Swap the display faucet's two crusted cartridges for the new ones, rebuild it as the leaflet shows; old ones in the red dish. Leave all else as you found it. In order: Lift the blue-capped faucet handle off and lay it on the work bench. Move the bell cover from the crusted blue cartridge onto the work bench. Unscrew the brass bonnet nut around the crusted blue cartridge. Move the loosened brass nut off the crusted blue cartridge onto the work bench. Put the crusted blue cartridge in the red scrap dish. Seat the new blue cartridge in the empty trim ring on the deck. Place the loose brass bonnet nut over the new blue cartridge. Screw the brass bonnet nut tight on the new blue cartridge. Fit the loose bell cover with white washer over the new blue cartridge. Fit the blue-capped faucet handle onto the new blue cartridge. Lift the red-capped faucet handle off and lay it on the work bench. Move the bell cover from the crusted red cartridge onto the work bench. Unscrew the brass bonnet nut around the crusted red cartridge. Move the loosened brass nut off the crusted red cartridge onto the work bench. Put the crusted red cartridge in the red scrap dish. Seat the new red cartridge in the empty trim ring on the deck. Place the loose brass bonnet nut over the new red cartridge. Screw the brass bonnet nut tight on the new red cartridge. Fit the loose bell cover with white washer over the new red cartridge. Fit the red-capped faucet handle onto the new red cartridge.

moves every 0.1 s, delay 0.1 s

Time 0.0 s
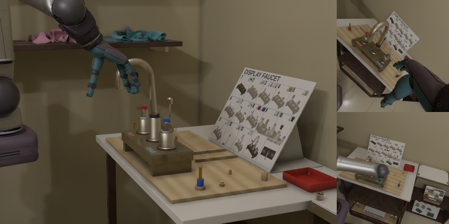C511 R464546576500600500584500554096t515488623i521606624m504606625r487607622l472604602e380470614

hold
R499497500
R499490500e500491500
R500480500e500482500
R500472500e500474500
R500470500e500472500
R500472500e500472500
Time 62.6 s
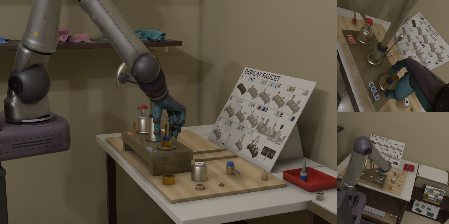C511 R500584607500600500560500580055t515512625i523582626m506582626r490540566l479539559e433463584

hold
R500497500
R500489500
R500478500
R499466500
R499462496
R500467485
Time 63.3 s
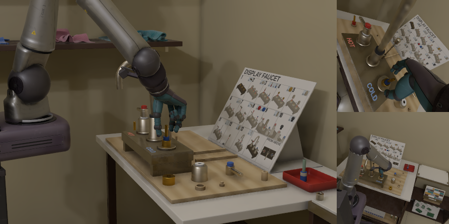C511 R500577607500600500560500580055t515512625i523582626m506582626r490540566l479539559e426460588

R501480471500501500500
R502499454
R503518444
R503534441
R503546446
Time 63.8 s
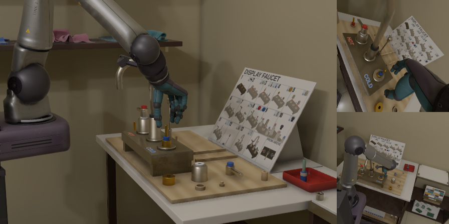C511 R501575590500600500561500579055t515512625i523582626m506582626r490540566l479539559e428461584

R502554456
R501556468
R500548481
R499534491
R499518497
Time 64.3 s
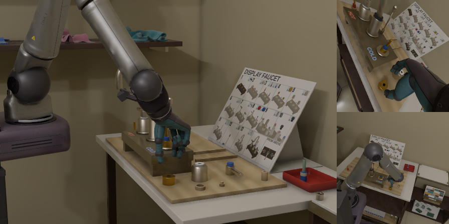C511 R502595577499600500561500580055t515512625i523582626m506582626r490540566l479539559e443471569

hold
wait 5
R499499501
hold
hold
R499503500t500505500i500495500m500495500
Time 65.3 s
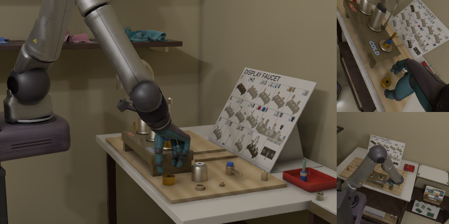C511 R502598577500600500561500579055t515512625i523582626m506582626r490540566l479539559e443472568

R499508500
R499514500i500495500m500494500
R499518500t500504500i500494500m500494500
R499518500t500504500i500494500m500494500
R499515500t500504500i500494500m500494500
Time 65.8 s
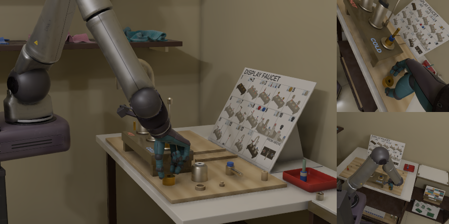C511 R502603577500600500561500579039t515518625i523573626m506573626r490540566l479539559e446475564

R499510500t500505500i500494500m500494500
Rt500505500i500494500m500494500
Rt500505500i500494500m500494500
Rt500504499i500497499m500498499
Rt500512497i500495498m500496497r500500498l500500498
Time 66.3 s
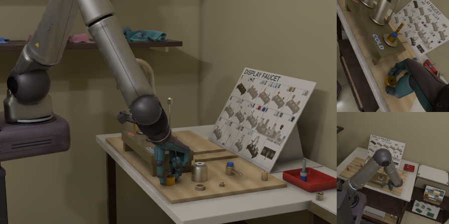C511 R502606577500600500561500580029t515522625i524566626m506566626r490540566l479539559e448477563

Rt501520494i499492497m500493496r500500497
Rt502521494i499491497m500491496l501500497
R499498501i498490498m500490497r500500497
R499495501i498489497r500500497l501501497
R499489501r500500497
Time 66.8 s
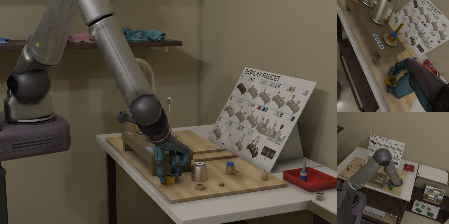C511 R502605577500600500561500579027t516525624i524566626m506567625r490540562l479539556e447476563

R499476501500498499500m500489496r500500497l500500498
R499464504500495499500r500500497l500500498
R499451509500490500500
R498443516500487500500
R498441525500485500500r499501498l500501499
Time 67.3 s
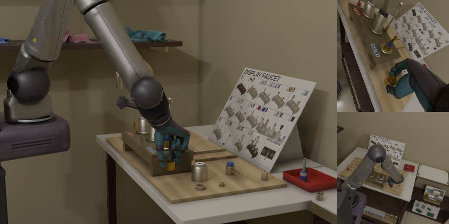C511 R502591579501600500553500585027t516524624i524566625m506566625r491540558l479540553e440469571

R497443533500484500500
R496450541500484500500
R496456547500484501500r500502499l500501499
R496467552500486501500
R497479552500488500500
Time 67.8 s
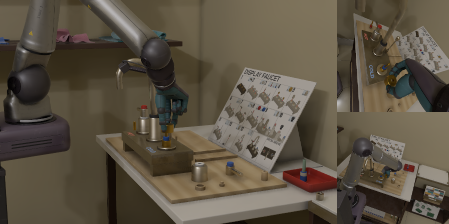C511 R501569598500600500531500595027t516524624i524566625m506566625r490543556l478542551e430462584

R497494541500492500500
R497504527
R498507513
hold
hold
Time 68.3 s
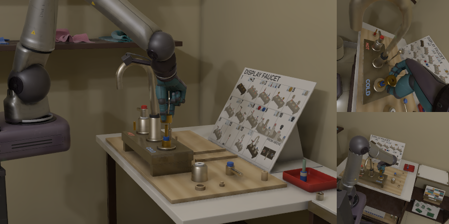C511 R500570608500600500526500596027t516524624i524566625m506566625r490543556l478542551e430461586

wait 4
R499500499
hold
hold
R500500499
R500503499
R500505499
R499506500
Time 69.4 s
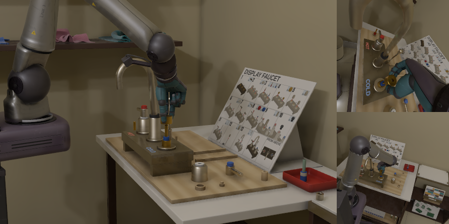C511 R500571607500600500526500596027t516524624i524566625m506566625r490543556l478542551e431462586

R499507500
R499507500
R499507500
R499506500
R499506500
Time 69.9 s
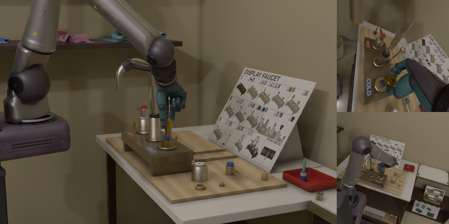C511 R500574607500600500526500596027t516524624i524566625m506566625r490543556l478542551e432462585

R499507500
R499507500
R499507500
R499506500
R500506499
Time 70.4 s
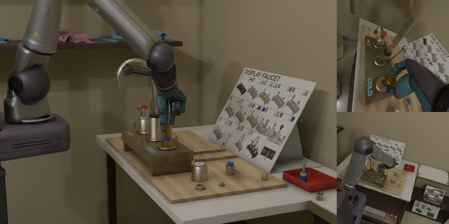C511 R500577608500600500526500596027t516524624i524566625m506566625r490543556l478542551e435463584

R500506499
R500506499
R499506500
R499506500
R499506500
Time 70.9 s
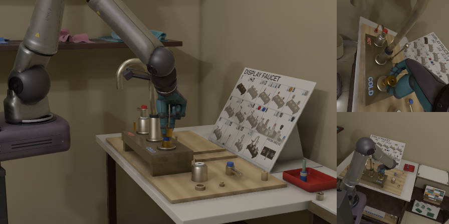C511 R500580607500600500526500596027t516524624i524566625m506566625r490543556l478542551e437464583

R499506500
R499506500
R499506500
R499505500500502500500
R499503500500507500500
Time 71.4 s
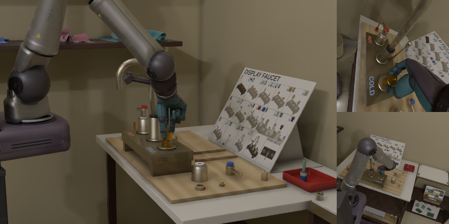C511 R500583608500600500527500596027t516524624i524566625m506566625r490543556l478542551e438465582

R499501499500512500500
R499500499500516500500
R499500499500518500500
R499500499500518500500
R499499499500516500500
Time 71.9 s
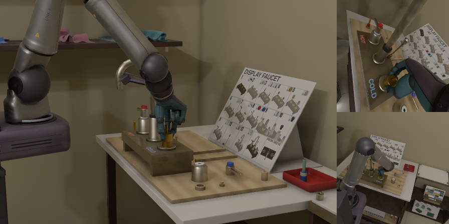C511 R500584608500600500546500589027t516524624i524566625m506566625r490543556l478542551e435464583

R499500499500511500500
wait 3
Rt502518496i499490498m499491497
Rt501508499i499496499m500496499
Rt500499500i500501500m500501500
Rt500497500i500503500m500502500
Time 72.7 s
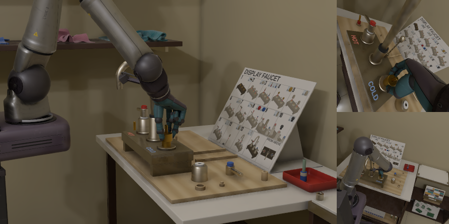C511 R500583608500600500555500584029t515524624i524567626m506567626r490543556l478542551e434463584

Rt500496500i500504500m500504500
Rt500495500i500507500m500507500r500498502l500499502
Rt500498500r500498506l500498505
Ri500503500m500503500r500500505l500499504
Rr500500503
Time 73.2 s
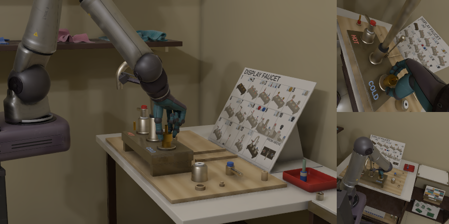C511 R500584607500600500555500584041t515519624i524575626m506575626r490541561l478540555e434463584

R503499497501500500500i500499500m500499500r500500502l501500502
R509499493504500501500r500500502
R514500489506500502500r500500502l500500502
R516500488507500503500r500500502l500500502
R517500496505500502500r500500502
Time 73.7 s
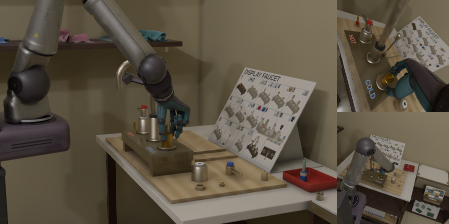C511 R504584605498600505555497584039t515519624i524574626m506574626r490541564l478540558e437465581

R516500509
R504500518r500499501l500499501
R486500520r500499501
R472499521
R466499523l501500500
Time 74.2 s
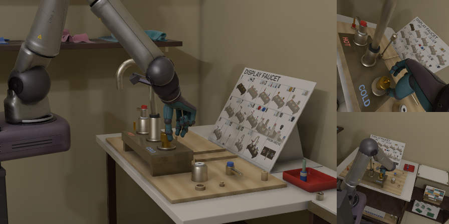C511 R505584609498600507555495584043t507516624i524574626m506574626r490540566l478539559e438465581

R464499510t509504501
R466500488t512511501
R485500470t506510500
R508500466t500502500
R525501470
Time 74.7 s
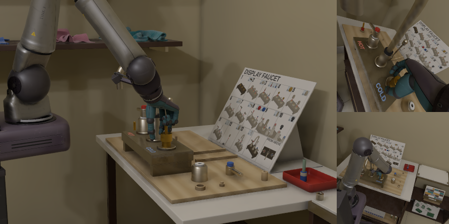C511 R495583607497600508554495584041t517521625i524574626m507580626r490540566l479539559e433463581

R534501469t498498500
R533501487m499490498
R529500514i497490499
R511499533i498490499m500499500
R490499534i499498499m500501500
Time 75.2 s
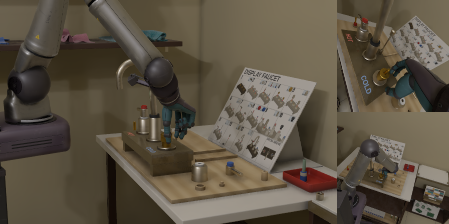C511 R507584605497600508555495584038t515519625i523573625m506573625r490540566l479539559e440467579

R474499527i500501500
R467499524
R465500510t508505500
R467500488t511512500
R485500469
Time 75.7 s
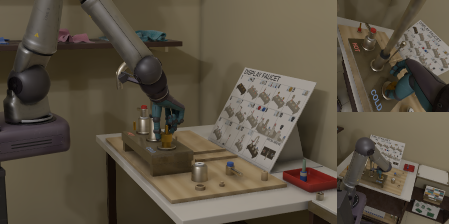C511 R496584612497600507554495584040t515518625i523574625m506574625r490540566l479539559e433463582

R507500466t500502500
R525501470t498499500
R534501469
R533501486m498490499e522509496
R529500513i498490499m499494499e519507505
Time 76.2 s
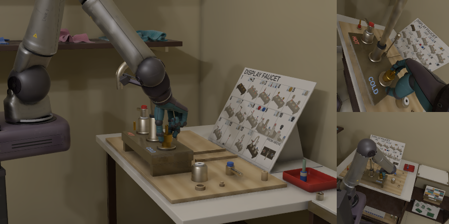C511 R503584601497600508554495584042t515520624i524580626m506574625r490540566l479539559e438466578

R511499533i499491499m500499500
R491499534i500498500m500501500
R474499527i500501500
R467499523
R465500510t509504500
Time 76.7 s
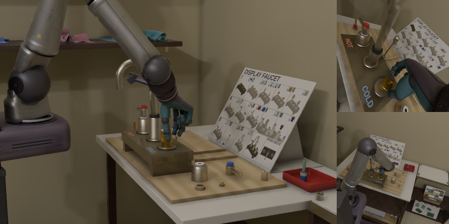C511 R502584611498600507555495584048t506510624i524574625m506574625r490540566l479539559e437464582

R467500488t512511500
R486500470
R507500466t500502500
R525501469
R534501469t498499500m499494499
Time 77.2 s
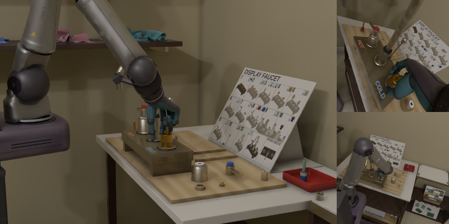C511 R497583605497600508554495584044t516520624i524577625m507582627r490540566l479539559e434464581

R533501486m499490498
R529500514i498490500m500494499
R511500533i499491500m500499500
R490499534i500498500m500501500
R474499527i500501500
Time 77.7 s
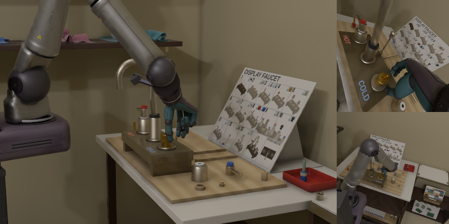C511 R506584609497600507555496584040t510518624i523572625m506573625r490540566l479539559e440466581

R467499524m500501500
R465500510t509504501
R467500487t512511501
R486500469t506510500
R507500466t500502500
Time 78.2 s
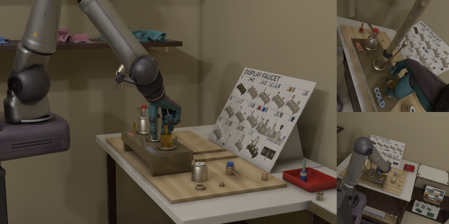C511 R495583609498600507555495584038t517520625i523574625m506574625r490540566l479539559e432463583

R525501470
R534500469t498498500
R527501472m499490499
R515500480i498490499m500494499
Rt499500500i499490499m500499500
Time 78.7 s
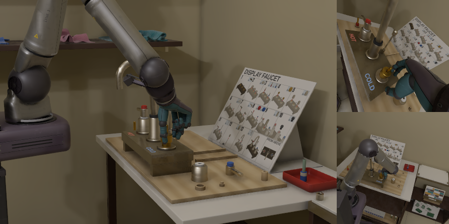C511 R504584598497600508555495584040t516519625i523575626m506573625r490540566l479539559e438466578

Ri500497500m500501500
Ri500501500
R500500500
R502500506
R510500524
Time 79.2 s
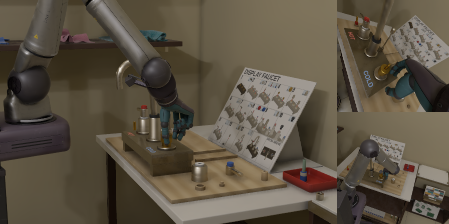C511 R505584598497600508555495584039t515519625i523574625m506574625r490540566l479539559e439466578

R512499539
R499499540
R481499531
R469499525
R465500519t505502500
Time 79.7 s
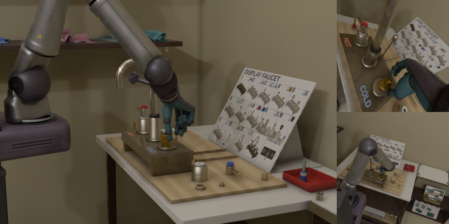C511 R504584610498600507555496583045t504513624i523574625m506574625r490540566l479539559e438465582

R465500499t513507500
R474500478t513514500
R496500466t504506499
R516500468t499501500
R530500470t497498500
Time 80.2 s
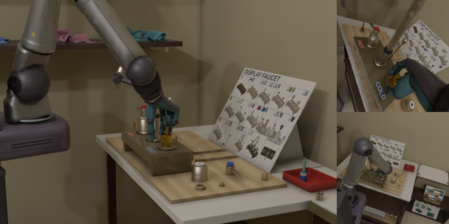C511 R496583606497600508554495584041t517521624i523574625m508582626r490540566l479539559e434463581

R534500477m499491498
R531501500m499492499
R521501525i499490499m500498500
R501500535i500496500m500501500
R482499530i500500501
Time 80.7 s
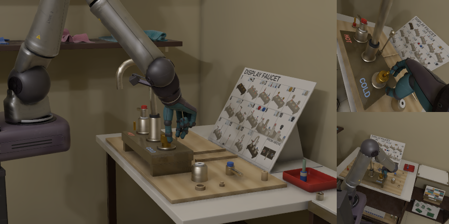C511 R507584607497600508555495584038t515519624i524572625m506573625r490540566l479539559e440466580

R470499525i500501500m500501500
R465499519i500501500
R465499500t511508501
R474499479t511514500
R496500466t503506500
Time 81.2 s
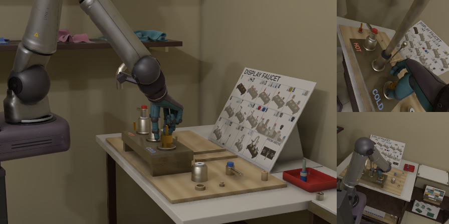C511 R495583609498600507555495584038t517521624i524574625m506574625r490540566l479539559e433463583

R516501467t499500500
R530501470
R534501476m498492499
R532501500m499491499
R522500525i498490499m500497500
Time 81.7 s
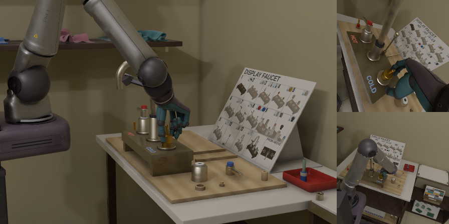C511 R505584601497600508555495584040t515520624i524576626m506573625r490540566l479539559e439466578

R501499535m500501500
R482499530i500499500
R470499525i500501500
R466500519
R464500500t513505501
